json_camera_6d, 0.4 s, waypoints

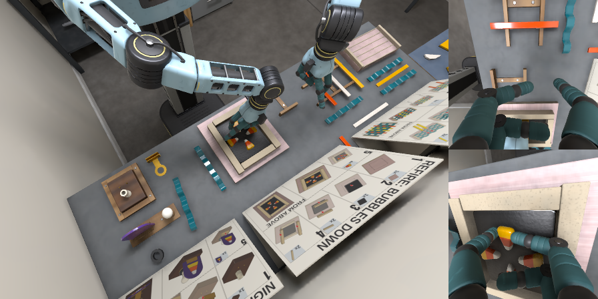R 70 -82 778, -23 43 87, 83 -38 41, 18, tips 19 -43 133, 19 -9 116, -19 -21 85, -19 -92 115. L 262 -211 696, 1 31 95, 52 81 -27, 31, tips 18 53 131, 19 6 119, -19 21 85, -19 92 115. Base. Camera 739, -1 -31 -95
{"right": {"position": [0.070, -0.082, 0.778], "rotation": [-0.508, -0.816, 0.275, 0.831, -0.380, 0.406], "gripper": 0.018, "thumb": [0.019, -0.043, 0.133], "index": [0.019, -0.009, 0.116], "middle": [-0.019, -0.021, 0.085], "ring": [-0.019, -0.092, 0.115]}, "left": {"position": [0.262, -0.211, 0.696], "rotation": [0.852, -0.499, 0.156, 0.523, 0.808, -0.270], "gripper": 0.031, "thumb": [0.018, 0.053, 0.131], "index": [0.019, 0.006, 0.119], "middle": [-0.019, 0.021, 0.085], "ring": [-0.019, 0.092, 0.115]}, "base": [0.000, 0.000, 0.000]}

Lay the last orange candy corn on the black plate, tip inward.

{"right": {"position": [0.070, -0.081, 0.781], "rotation": [-0.507, -0.817, 0.275, 0.831, -0.379, 0.407], "gripper": 0.003, "thumb": [0.019, -0.040, 0.133], "index": [0.019, -0.011, 0.116], "middle": [-0.019, -0.021, 0.085], "ring": [-0.019, -0.091, 0.116]}, "left": {"position": [0.262, -0.211, 0.696], "rotation": [0.852, -0.500, 0.154, 0.523, 0.808, -0.270], "gripper": 0.031, "thumb": [0.018, 0.053, 0.131], "index": [0.019, 0.007, 0.119], "middle": [-0.019, 0.021, 0.085], "ring": [-0.019, 0.092, 0.115]}, "base": [0.000, 0.000, 0.000]}
